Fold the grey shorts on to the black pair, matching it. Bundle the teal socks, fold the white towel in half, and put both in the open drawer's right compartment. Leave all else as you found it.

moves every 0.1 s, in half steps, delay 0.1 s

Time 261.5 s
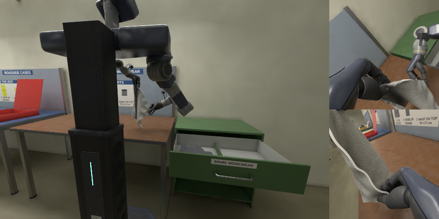C510 R467551510441561447432499574000t517540625i522552626m505548627r488547622l472549610e533531445 L442502512516598513441520422000t514462626i521447626m504447625r487453621l472451609e351498485

R522474505514516489500 L488498510498496494500
R519474505514516489500 L488500510497498497500
R518474506514514489500 L487500513496498495500
R516474507514514489500 L487498513498496494500
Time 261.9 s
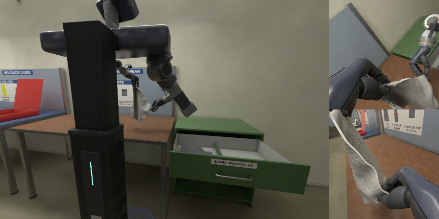C510 R471546513441570460441497580000t517540625i522552626m505548627r488547622l472549610e536532441 L439502515519598512443520420000t514462626i521447626m504447625r487453621l472451609e349500483

R515474509513516487500 L487498513498496494500
R512472511513516487500e519486495 L486500514498496494500
R510470512511514486500 L485504517498496494500
R512470511511514486500 L485506520497496493500
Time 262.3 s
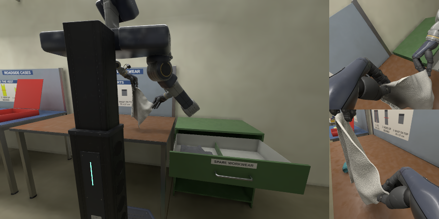C510 R475540516446580475451494587000t517540625i522552626m505548627r488547622l472549610e541529439 L436502519523597510447521418000t514462626i521447626m504447625r487453621l472451609e347504480

R510470512511514486500 L485506523497496493500
R510470515511516486500 L485506525495494494500
R508470516511516486500 L486506524496494495500
R508472516510514484500 L487508526498496494500
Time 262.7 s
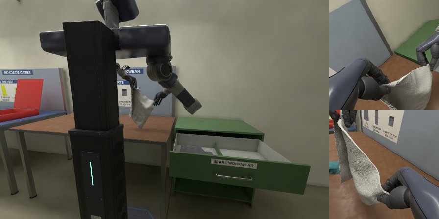C510 R478534521453588488461491592000t517540625i522552626m505548627r488547622l472549610e543526440 L433504525528596508451521415000t514462625i521447626m504447625r487453621l472451609e346507478

R507472518512514483500 L486510527497496493500
R505472519513514484500 L484510528497494493500
R504474520511514486500 L486510530497494493500e498508494
R502474522510516484500 L488510530498496494500e499504496
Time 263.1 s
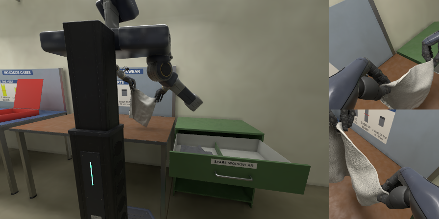C510 R480528526464593501469487594000t517540625i522552626m505548627r488547622l472549610e545521443 L431506532533594506456521413000t514462625i521447626m504447625r487453621l472451609e346510476

R502476524509516485500 L488510530498496494500
R500478526507514487500 L490510532497494493500
R500478528506514485500 L491510533497494493500
R497478531507514484500 L492510535499494493500
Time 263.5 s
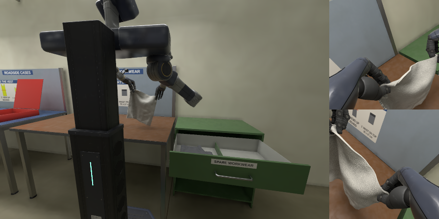C510 R480523532475596509479485597000t517540625i522552626m505548627r488547622l472549610e545515450 L428509539538593504460521411000t514462625i521447626m504446625r487453621l472451609e347512476

R495478532507514484500e493460539 L491512536499494493500
R495480535506514485500 L490512539497494493500
R495480538507514487500 L492514540497494493500
R493480539507514487500 L494514541499494493500
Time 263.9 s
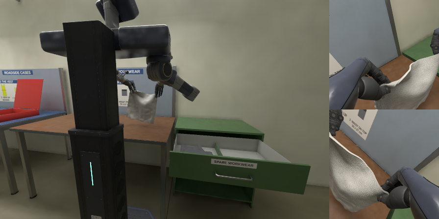C510 R480519540486598515486483598000t517540625i522552626m505548627r488547622l472549610e543508456 L427511547542591504464521409000t514462625i521447626m504446625r487453621l472451609e348514476

R492482538506514485500 L494514541499494493500
R493486529506512488500 L495510532498496494500e508496509
R495490519504508492500 L496506521
R498494507 L499502508502498499500
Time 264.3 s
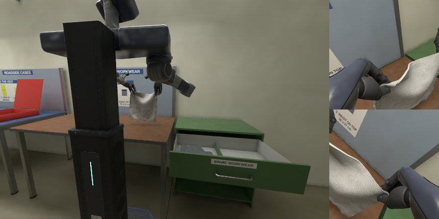C510 R478516549498598520494480598000t517540625i522552626m505548627r488547622l472549610e537501465 L426514557546589504468521407000t514462625i521447626m504446625r487453621l472451609e350514477

R502496499502500499500
R502498496
hold
hold
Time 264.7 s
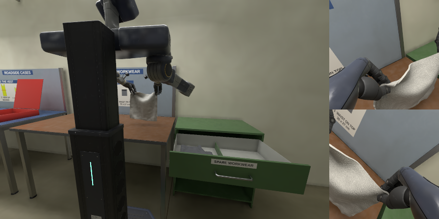C510 R479516549499598521494479598000t517540625i522552626m505548627r488547622l472549610e537501466 L426514557546588505469521407000t514462625i521447626m504446625r487453621l472451609e351514477

hold
hold
hold
hold
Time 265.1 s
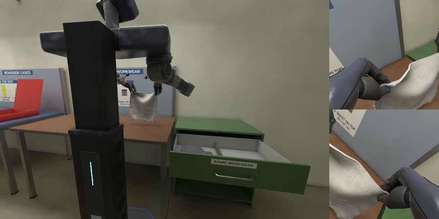C510 R479516549499598521494479598000t517540625i522552626m505548627r488547622l472549610e537501465 L426515557546588505469521407000t514462625i521447626m504446625r487453621l472451609e351514477

hold
hold
hold
hold
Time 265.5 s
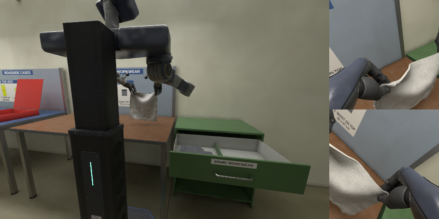C510 R479516549499598521494479598000t517540625i522552626m505548627r488547622l472549610e537501465 L426515557546589505469521407000t514462625i521447626m504446625r487453621l472451609e351514477

hold
hold
hold
hold
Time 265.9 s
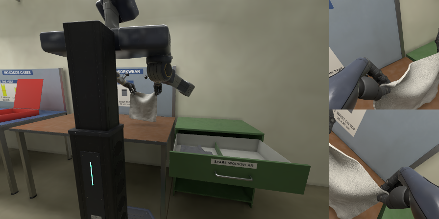C510 R479516549499598521494479598000t517540625i522552626m505548627r488547622l472549610e537501465 L426515557546589505469521407000t514462625i521447626m504446625r487453621l472451609e351514477

hold
hold
hold
hold
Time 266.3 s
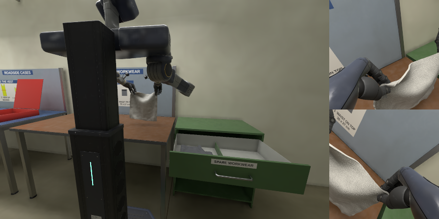C510 R479516549499598521494479598000t517540625i522552626m505548627r488547622l472549610e537501465 L426515557546589505469521407000t514462625i521447626m504446625r487453621l472451609e351514477

hold
hold
hold
hold
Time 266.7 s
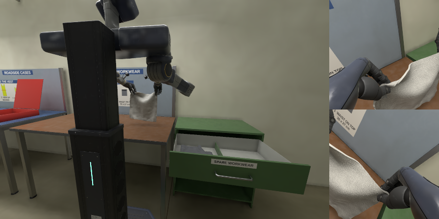C510 R479516549499598521494479598000t517540625i522552626m505548627r488547622l472549610e537501465 L426515557546589505469521407000t514462625i521447626m504446625r487453621l472451609e351514477

hold
hold
hold
hold
